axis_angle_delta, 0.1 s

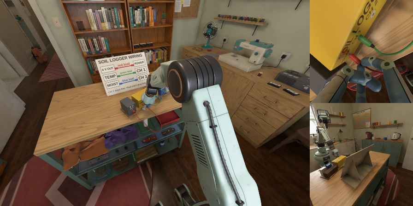R 603 -75 854, 35 10 -93, -90 -24 -36, 14, tips 0 28 101, 8 3 142, -8 3 142. Base. Camera 53 167 1413, 65 -38 -66, -51 -86 0

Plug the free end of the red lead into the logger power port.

position: 0.8 0.2 0.2; rotation: 0.27 -0.96 -0.01 1.5; gripper: 1.7; thumb: 0.0 0.0 0.1; index: -1.8 -0.7 -1.1; middle: 1.9 -0.6 -1.3
base: 0.0 0.0 0.0
